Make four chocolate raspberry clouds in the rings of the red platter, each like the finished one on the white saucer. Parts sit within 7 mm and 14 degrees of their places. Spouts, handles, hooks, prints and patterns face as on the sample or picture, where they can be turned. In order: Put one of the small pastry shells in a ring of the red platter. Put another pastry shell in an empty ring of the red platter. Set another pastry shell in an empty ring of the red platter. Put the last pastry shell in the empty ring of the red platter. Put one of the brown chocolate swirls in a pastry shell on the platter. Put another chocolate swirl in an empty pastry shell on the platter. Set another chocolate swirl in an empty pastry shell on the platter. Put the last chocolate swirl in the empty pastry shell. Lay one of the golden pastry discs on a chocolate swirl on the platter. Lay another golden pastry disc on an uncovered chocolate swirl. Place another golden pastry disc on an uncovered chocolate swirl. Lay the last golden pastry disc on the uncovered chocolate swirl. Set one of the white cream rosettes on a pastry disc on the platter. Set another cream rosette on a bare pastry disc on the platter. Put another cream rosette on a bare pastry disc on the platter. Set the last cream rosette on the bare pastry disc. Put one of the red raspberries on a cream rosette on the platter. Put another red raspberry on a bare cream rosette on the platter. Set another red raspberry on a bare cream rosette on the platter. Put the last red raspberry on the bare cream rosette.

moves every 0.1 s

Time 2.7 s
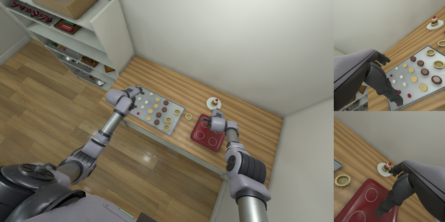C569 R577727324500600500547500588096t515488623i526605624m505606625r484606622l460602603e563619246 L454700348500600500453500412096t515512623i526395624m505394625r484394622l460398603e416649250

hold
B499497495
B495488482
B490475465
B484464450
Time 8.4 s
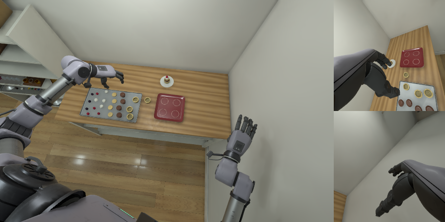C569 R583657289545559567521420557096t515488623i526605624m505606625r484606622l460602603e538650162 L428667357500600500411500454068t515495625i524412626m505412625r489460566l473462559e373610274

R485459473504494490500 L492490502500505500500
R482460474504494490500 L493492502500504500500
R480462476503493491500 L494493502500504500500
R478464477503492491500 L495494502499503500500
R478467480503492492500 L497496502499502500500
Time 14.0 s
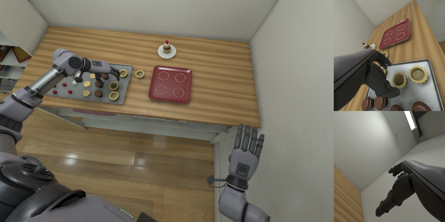C569 R569630272545543578494414551096t515488623i526605624m505606625r484606622l460602603e547640141 L424661358500600500407500462068t515495625i524412626m505412625r489460566l473462559e371603277

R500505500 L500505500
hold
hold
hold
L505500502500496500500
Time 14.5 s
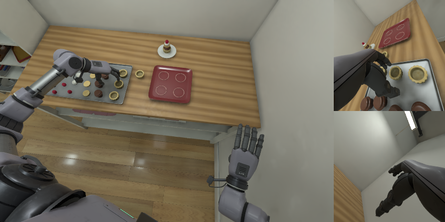C569 R569630272545544578494414551096t515488623i526605624m505606625r484606622l460602603e547641141 L424662358500600500408500462068t515495625i524412626m505412625r489460566l473462559e371604276

L510500504500492500500
R500500500 L515502505500489500500
L516504505500487500500
L512507504500487500500
L507510503500489500500
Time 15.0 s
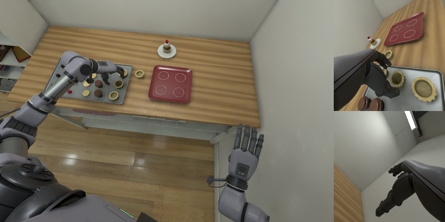C569 R569630272545544578494414551096t515488623i526605624m505606625r484606622l460602603e546641141 L430664361500600500418500443068t515495625i524412626m505412625r489460566l473462559e376613275

L502508501500493500500
hold
L500500500
hold
L501502500t500499500i500501500m500502500
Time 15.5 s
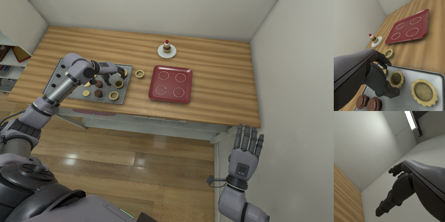C569 R569630272545544578494414551096t515488623i526605624m505606625r484606622l460602603e547641141 L431665361500600500420500440068t515495625i524412626m505412625r489460566l473462559e377615274

L501510500501498500500t500496500i500504500m500505500
L501518500501495500500
L501522499t500496500i500504500
L501521499500498500500t500492500i500503500m500504500r500500499l500500499
L500515501t500499500i500501500m500501500l500501500
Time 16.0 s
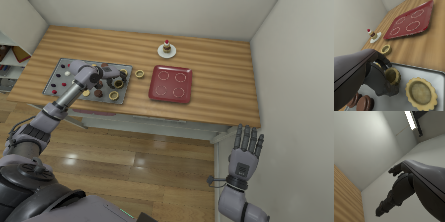C569 R569630272545544578494414551096t515488623i526605624m505606625r484606622l460602603e547641141 L431674361500600500423500436056t515488625i524417626m505418625r489460566l473462559e382622271

L500509501t500497500i500502500m500502500
Lt500502500i500500499m500498500l500500501
Li500499500r500500501
Lt500502500i500499500
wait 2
L500501500
L500502500
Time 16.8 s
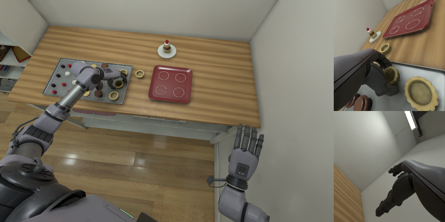C569 R569630272545544578494414551096t515488623i526605624m505606625r484606622l460602603e547641141 L431676361500600500423500436058t515490625i524416625m505416625r489460566l473462560e383624271

L500502500
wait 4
L500501500
L500502500
hold
hold
L500498499t500498500i500502500m500502500
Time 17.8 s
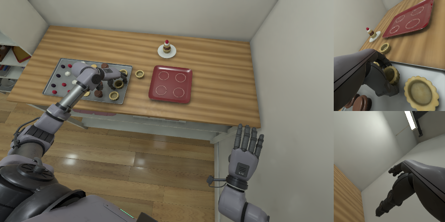C569 R569630272545544578494414551096t515488623i526605624m505606625r484606622l460602603e547641141 L431676361500600500423500436059t515490625i524417625m505416625r489460566l473462560e384624271

L500496499t500495500i500505500m500505500
L500496500
Lt500496500i500505500m500505500
L500499500t500496500i500505500m500505500
Lt500496500i500505500m500505500
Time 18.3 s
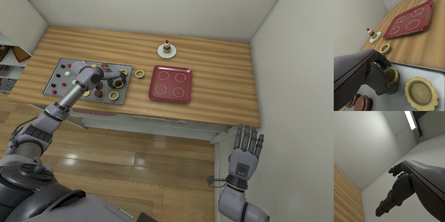C569 R569630272545544578494414551096t515488623i526605624m505606625r484606622l460602603e547641141 L431675361500600500423500436047t515485625i523423625m505423625r489460566l473462560e383623271

Lt499500500i500501500m500501500
Lt500495500i500501500m500501500r500500499l500500499
Lt500492499i500502500m500502499r500500497l500500497
Lt501492499
Lt501492499i500505499m500505499r500500497
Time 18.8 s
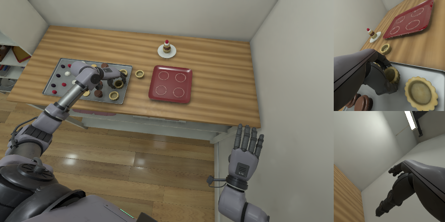C569 R569630272545544578494414551096t515488623i526605624m505606625r484606622l460602603e547641141 L431675361500600500423500436045t515484624i523423626m505423625r489460564l473462557e383623271

L499500501r500500497l500500498
Lr500500497l500500498
Lr500500497l500500498
Lr500500497l500500498
hold
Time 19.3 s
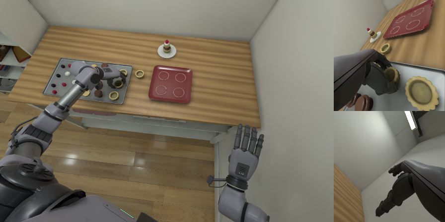C569 R569630272545544578494414551096t515488623i526605624m505606625r484606622l460602603e547641141 L431675361500600500423500436044t515484625i523425625m505424625r489460559l473462554e383623271

L501495500
L501486499500501500500r500499499l500499499
L510480498500503500500
L526478497500505500500
L543483494500506500500r500498499l500499499
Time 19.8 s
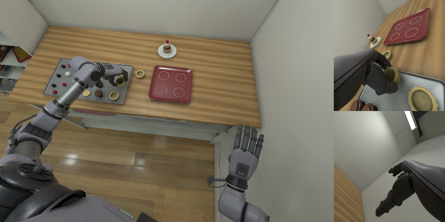C569 R569630272545544578494414551096t515488623i526605624m505606625r484606622l460602603e547641141 L438667360500600501420500440044t515484625i523425625m505424625r488459558l473461553e383622273

L555491492500507500500
L558498492500508500500
L559500492500509500500
L558500492499508501500
L559500492499508500500
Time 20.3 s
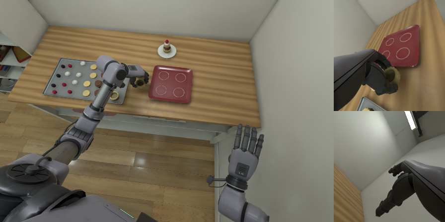C569 R569630272545543578494414551096t515488623i526605624m505606625r484606622l460602603e546641141 L468666355500600500412500452044t515484625i523425625m505424625r488457557l472461552e413639274

L558500492500508500500
L555501492500508500500
L547502493500507500500
L533503496500505500500
L517504498
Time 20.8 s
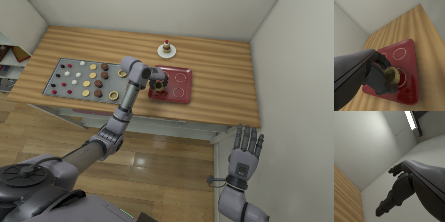C569 R569630272545543578494414551096t515488623i526605624m505606625r484606622l460602603e546641141 L492667352500600500407500462044t515484625i523425625m505424625r488457557l472461552e442644274

L506502499
hold
hold
L501507501
L503514501
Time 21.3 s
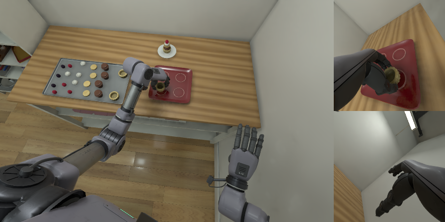C569 R569630272545544578494414551096t515488623i526605624m505606625r484606622l460602603e547641141 L493669352500600500407500462044t515484625i523425625m505424625r488457557l472461552e444644273

L502517500
L501515500
L500511500
L500506500
hold
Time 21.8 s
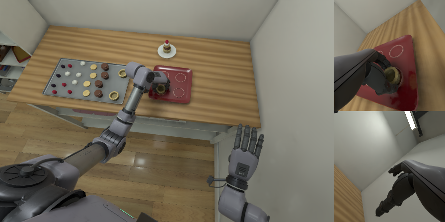C569 R569630272545544578494414551096t515488623i526605624m505606625r484606622l460602603e547641141 L493675352500600500407500462044t515484625i523425625m505424625r488457557l472461552e445645271

hold
L500500500500501500500t500494499i500503500m500503499
L500500500500502500500t500498500i500501500m500501500
Lt500501500i500499500m500499500
L500500500500501500500
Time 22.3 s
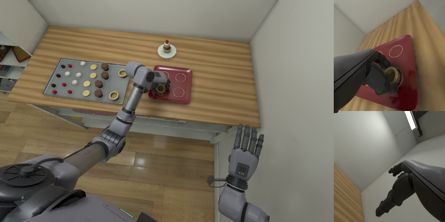C569 R569630272545544578494414551096t515488623i526605624m505606625r484606622l460602603e547641141 L493675352500600500407500464047t515485625i523424625m505423625r488457557l472461552e445644272

L500500500500501500500t500501500i500499500m500499500
L500498500500502500500i500499500m500499500
L500491500t500503500i500497500m500497500
L498482500t500506500i501493500m500493500r500501503l500501502
L487476498500502500500t500509500i501490500m500490500r500501505l500501504
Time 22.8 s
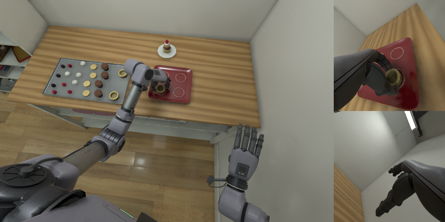C569 R569630272545544578494414551096t515488623i526605624m505606625r484606622l460602603e546641141 L493670352500600500406500466057t515490625i524418625m505418625r488458559l473461553e444644273

L473475496500505500500i501492500r500502506l500501505
L457483494499506500500t500504500m500495500r500501505l500501504
L448492493499507500500i500498500r500501504l500501503
L445498491499507500500
L445500491500507500500
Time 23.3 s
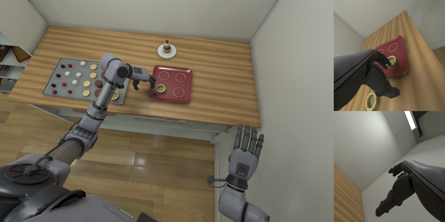C569 R569630272544544578494414551096t515488623i526605624m505606625r484606622l460602603e547641141 L469663348500600500403500477069t515495625i524412625m505412625r489460565l473463559e417640276

L445501491500507500500
L445500492499507499500
L445500492499507499500
L445500492500507500500
L447501492500507500500
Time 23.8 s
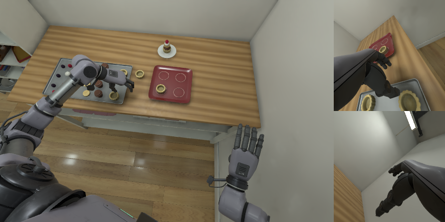C569 R569630272544544578494414551096t515488623i526605624m505606625r484606622l460602603e547641141 L440664344500600501400500490069t515495625i524412625m505411625r489460566l473463559e379617274

L451502493499506500500
L465505495499505500500
L478507497500504500500
L491505498
L497502499
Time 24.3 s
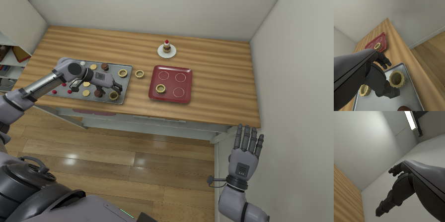C569 R569630272545544578494414551096t515488623i526605624m505606625r484606622l460602603e547641141 L426666342500600500400500497069t515495625i524412625m505411625r489460566l473463559e367597275

hold
hold
L501508499t500499500i500502500m500502500
L501515498t500496500i500505500m500505500
L502519498
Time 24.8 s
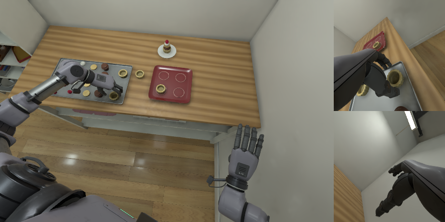C569 R569630272545544578494414551096t515488623i526605624m505606625r484606622l460602603e546641141 L427670342500600500400500497064t515493625i524415625m505415625r489460566l473463559e368601274

L501518499t500496500i500505500m500505500
L500513500t500496500i500505500m500505500
L500507500i500505500m500505500
Lt500496500i500505500m500505500
L500501500t500496500i500505500m500505500
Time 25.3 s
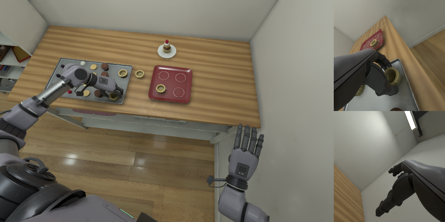C569 R569630272545544578494414551096t515488623i526605624m505606625r484606622l460602603e546641141 L427675342500600500400500497051t515488625i523422625m505422625r489460566l473463559e371608272

Lt500496500i500505500m500505500
Lt500496500i500505500m500505500
Lt500499500i500501500m500501500
Lt500494499i500501499m500502499r500500499l500500499
Lt500492499i500502500m500502499r500500497l500500498
L500500500499499500500t500491499i500504500m500504499l500500497
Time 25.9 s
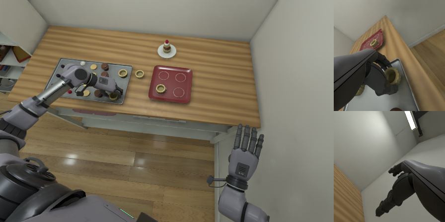C569 R569630272545544578494414551096t515488623i526605624m505606625r484606622l460602603e547641141 L427675342500600500400500497046t515485624i523424625m505424625r489460564l473463558e371608272

L500498500r500500497
L501491500i500505499m500505499r500500497l500500498
L504483501l500500498
L515476502r500500497l500500498
L529473503
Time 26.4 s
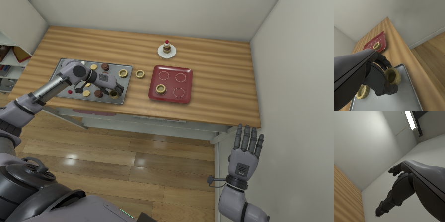C569 R569630272545544578494414551096t515488623i526605624m505606625r484606622l460602603e547641141 L431667342500600499400500496045t515486624i523426625m505425625r489460559l473463554e370605273

L543478503
L552487504t501492499r500499499l500499499
L557494504
L558498505
L558499505
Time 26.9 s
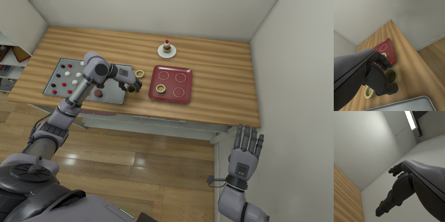C569 R569630272545543578494414551096t515488623i526605624m505606625r484606622l460602603e546641141 L458662344500600499400500496045t515486624i523426625m505425625r488459558l473462553e393628276

L557500505r500499499l500499499
L556500504
L557500504
L558500504
L557500504
